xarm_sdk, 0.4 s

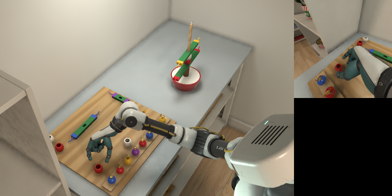R 559 -308 70, -1 62 -79, 100 2 0, 33, tips 15 14 125, 15 80 126, 7 44 74, -10 40 66, -22 39 59. Base. Camera 254 330 1074, 12 -70 -70, -99 -17 0
arm.set_servo_cartesian([559.2, -307.8, 69.6, 179.9, -38.1, 91.0])
arm.set_gripper_position(294)
arm.move_thumb(15.1, 13.5, 124.5)
arm.move_index(15.2, 80.0, 125.5)
arm.move_middle(6.6, 43.6, 73.8)
arm.move_ring(-9.9, 40.0, 65.7)
arm.move_little(-21.5, 39.0, 59.4)
base.move(0.0, 0.0, 0.0)

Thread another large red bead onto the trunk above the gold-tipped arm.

arm.set_servo_cartesian([558.8, -291.4, 32.3, 179.9, -38.1, 91.0])
arm.move_thumb(15.1, 13.9, 124.5)
arm.move_index(15.2, 80.5, 125.3)
arm.move_middle(6.6, 43.6, 74.0)
arm.move_little(-21.3, 39.0, 59.5)
